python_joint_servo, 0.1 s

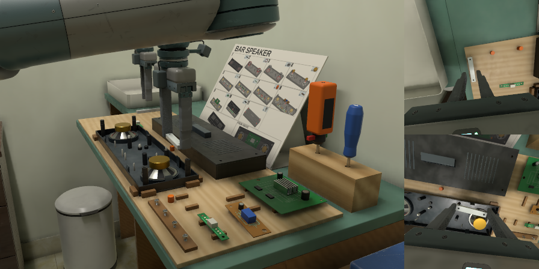R joints 101 37 -100 118 -85 83 86, 522 -149 888, 0 0 -100, -11 -99 0, 91. L joints 92 44 -93 74 92 -89 20, 711 380 867, 0 0 -100, -16 -99 0, 30. Torso joints 611. Base. Camera 97 -878 1167, 54 78 -31, 82 -57 -1
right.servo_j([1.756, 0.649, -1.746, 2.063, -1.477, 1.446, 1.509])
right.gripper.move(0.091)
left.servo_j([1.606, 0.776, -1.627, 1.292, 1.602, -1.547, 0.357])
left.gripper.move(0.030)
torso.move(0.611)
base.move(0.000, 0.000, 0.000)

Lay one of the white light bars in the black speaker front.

right.servo_j([1.773, 0.557, -1.742, 2.183, -1.465, 1.417, 1.665])
right.gripper.move(0.082)
